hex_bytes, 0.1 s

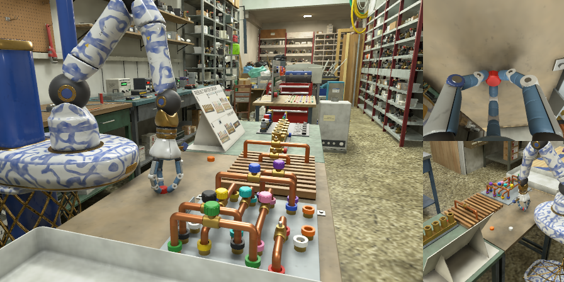R -146 347 819, -8 99 -13, 46 -7 -88, 21, tips 0 -18 146, 15 9 146, -17 10 146. Base. Camera 338, 0 24 97, 100 1 0

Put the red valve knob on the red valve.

7F68137A8800800800F43800800800800800800800800800800800800
